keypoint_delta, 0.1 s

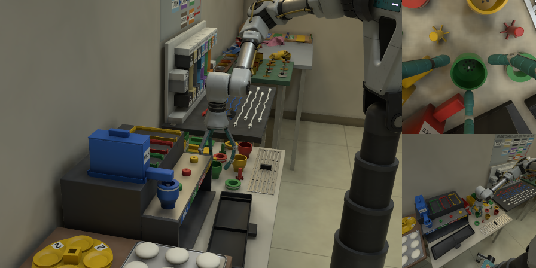R 70 696 1437, 0 100 0, 24 0 -97, 65, tips 0 -39 199, 34 19 199, -34 19 199. Base. Camera 742, 1 37 93, 100 -3 0

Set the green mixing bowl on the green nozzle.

R500500500502500494499500507t500505500i495497500m505497500
